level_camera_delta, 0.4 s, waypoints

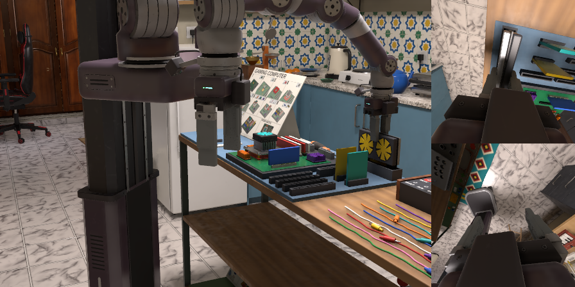R 5 215 842, 0 100 0, -38 0 -92, 94. L 507 380 1632, 1 100 0, -92 1 -39, 28. Base. Camera 512, 0 24 97, 100 1 0

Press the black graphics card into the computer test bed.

R500500499500500500500 L450469537500467500490 B500500500
